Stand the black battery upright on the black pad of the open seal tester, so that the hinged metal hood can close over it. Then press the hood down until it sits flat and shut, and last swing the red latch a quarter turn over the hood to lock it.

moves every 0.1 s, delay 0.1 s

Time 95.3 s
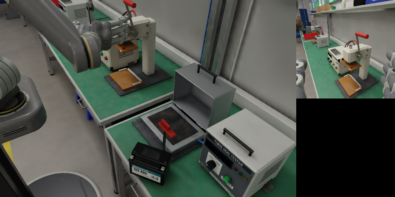C538 R456572452497512599600505502153t500408676i530590678m500590678r470590678e386499399

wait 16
R502501499499502500500t500504500i500496500m500496500r500496500e499500505
R505503497497504500500t500512500i500488500m500488500r500488500e496500507
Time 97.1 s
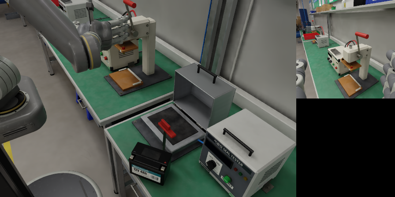C538 R456572452497512599600505502153t500408676i530590678m500590678r470590678e386499399

R511507494494508500500e492499511
R517512491491512500500t500510499i500490499m500490499r500490499e487499516
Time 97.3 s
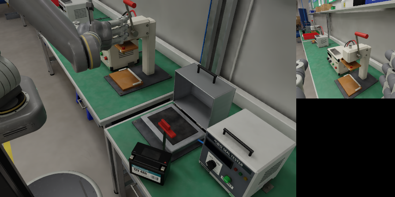C538 R456572452498512599600505502153t500410676i530588679m500588679r470588679e385499399

R525518487486517501500t500501500i500501500m500501500r500501500
R531522484483522502500t500509502i500496501m500496501r500496501
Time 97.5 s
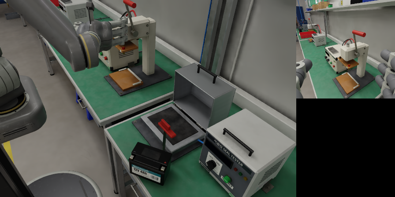C538 R458573451502515599600504497135t500419676i530578678m500578678r470578678e384499401

R533524482481525504500t500500499i500499500m500499500r500499500
R529521484483522505500t500502499
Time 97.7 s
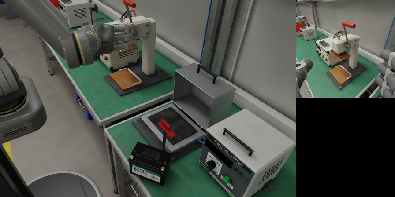C538 R465578448517527595598504481135t500420677i530578679m500578679r470578679e380499406

R527520484484521505500t500504500i500498500m500498500r500498500
R526521483485522506500t500516502i500492501m500492501r500492501e483505532
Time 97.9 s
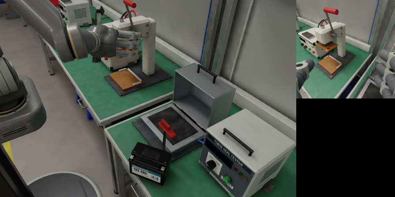C538 R472583444530539587594505465130t500422676i530575679m500575679r470575679e375499411

R523522483485522507500t500502500i500499500m500499500r500499500
R522524482485522508500t500496499i500502499m500502499r500502499
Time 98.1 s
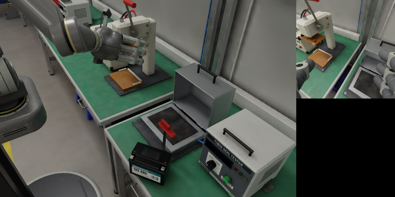C538 R478588440541550576587504450124t500426677i530574679m500574679r470574679e372500417

R521526480487522509500e495504514
R519527478489522510500
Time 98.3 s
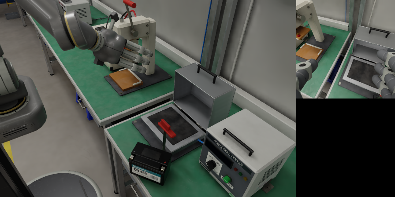C538 R482593437547558566580504440119t500430677i530572679m500572679r470572679e371501422

R517529476491523509500i500501500m500501500r500501500
R515531475492523507500
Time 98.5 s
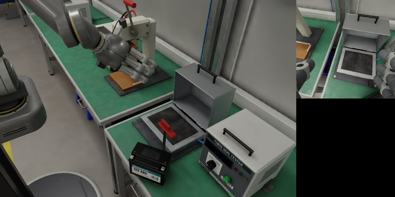C538 R488601431553569549566504425129t500423676i530575678m500575678r470575678e371501423

R511534474494524506500e513499499
R508536472496525505500e518498491
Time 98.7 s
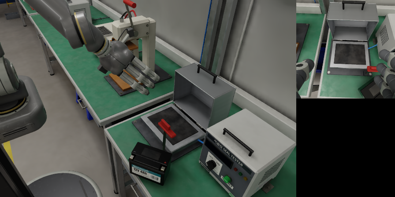C538 R492608426556575536552502414130t500423676i530576678m500576678r470576678e374501423

R505533475498522504500e518497482
R502528479498519502500e516497473
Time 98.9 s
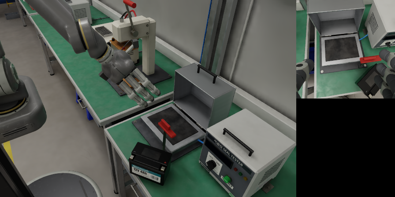C538 R493614421558577526539502408130t500423676i530576678m500576678r470576678e378500420

R499525481498517501500e517496460
R495522485499513503500e516497458
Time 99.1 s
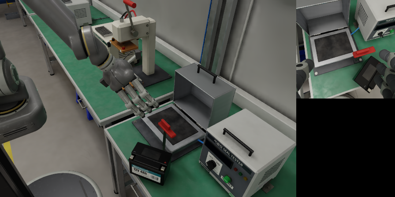C538 R495622414559579514521501402130t500423676i530576678m500576678r470576678e382500414

R496515490499508503500
R501506495499506499500
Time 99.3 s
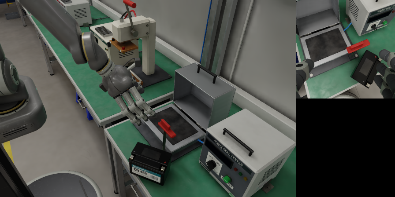C538 R493628410559581507511501401130t500423676i530576678m500576678r470576678e386499404

R500504496500505499500e506501484
R499507494500505500500e506501492
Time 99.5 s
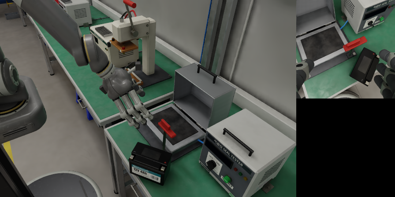C538 R494629409559581504506500400130t500423676i530576678m500576678r470576678e388499397

R499509494500505500500e509502490
R499509495500505500500e510502487
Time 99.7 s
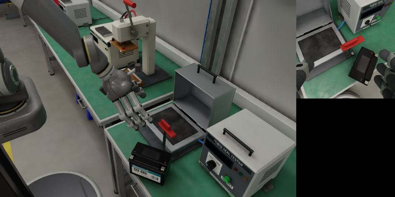C538 R494630408559581502502501400130t500423676i530576678m500576678r470576678e389500395

R498508493500505501500e509502487
R498508494500505501500e509503488
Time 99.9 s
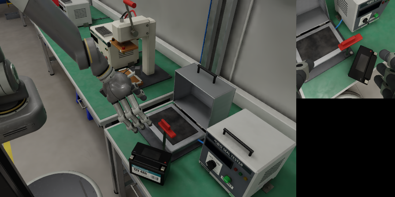C538 R494632406559580500498501400130t500423676i530576678m500576678r470576678e392500392

R498510492499507501500
R495520485499513501500
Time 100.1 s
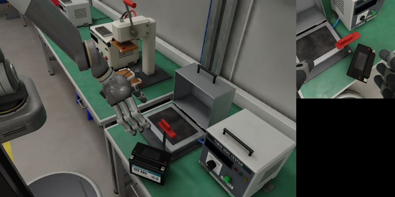C538 R493634405559581498494501400130t500423676i530576678m500576678r470576678e394501389

R493527480500519502500
R494526480500518502500
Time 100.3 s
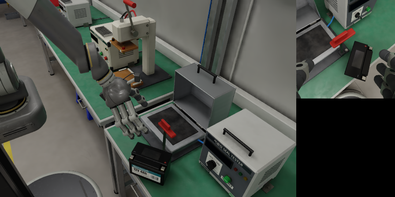C538 R492638402557581491485500401130t500423676i530576678m500576678r470576678e398503384

R495521485500514501500
R496513491500509501500
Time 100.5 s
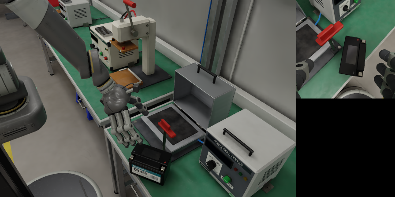C538 R491644397554582484471500404130t500423676i530576678m500576678r470576678e406506377

R497507494500505501500
R499503497500503500500
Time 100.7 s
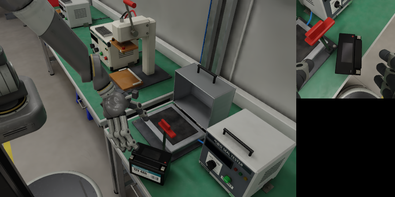C538 R490648395552583480464500407130t500423676i530575678m500575678r470576678e410508375

hold
R500500500
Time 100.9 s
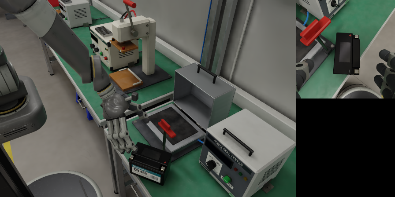C538 R489648394552583479462500408130t500423676i530575678m500575678r470576678e411509374

hold
R501501500t500506500i500495500m500495500r500495500
R503505499e508506491
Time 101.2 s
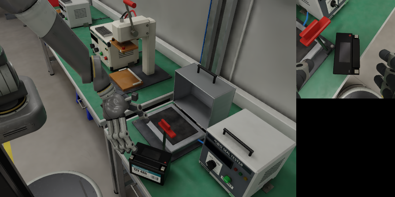C538 R489648394552583479462500408130t500423676i530575678m500575678r470576678e411509374

R505510497i500495500m500495500r500495500e514511484
R510519493i500495500m500495500r500495500
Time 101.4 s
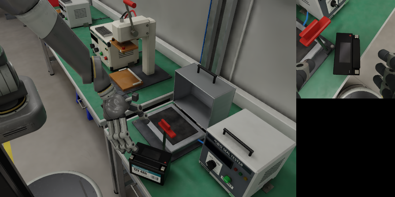C538 R490649394552583479462500408123t500426676i530572678m500572678r470572678e413510373

R513527491500499500500i500495500m500495500r500495500
R515531491t500501500i500495500m500495500r500495500
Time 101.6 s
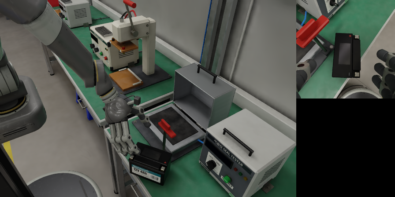C538 R492653392552583479462500408119t500428676i530570678m500570678r470570678e418514368

R514532492t500503500i500495500m500495500r500495500e532535474
R512532494t500503500i500495500m500495500r500495500e529535476
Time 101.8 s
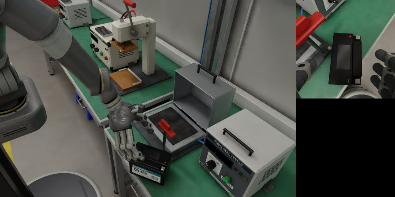C538 R495659391552583479463500407116t500428676i530567678m500567678r470567678e425520362

R509531496t500504500i500495500m500495500r500495500e526533482
R507528497t500504500i500495500m500495500r500495500e521529486
